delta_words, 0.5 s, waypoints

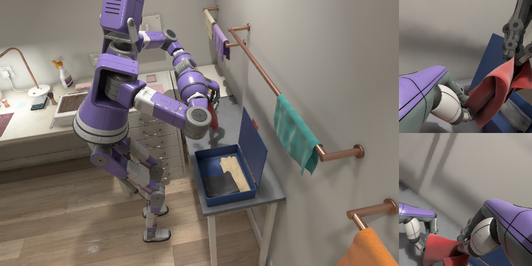R 5 759 1109, 0 100 0, 97 0 25, 0, tips 14 38 125, 22 51 126, 3 52 126, -12 47 122. L 1 879 1146, -11 57 -81, -99 0 13, 0, tips 15 -36 126, 22 -50 126, 4 -49 127, -12 -47 122. Base. Camera 1757, -4 65 76, 100 6 0

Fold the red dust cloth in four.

R right 0t501513496i498493498m500496498r500501500 L left 1 near 2t501486496i499508497m501505498r500500500 B500500500
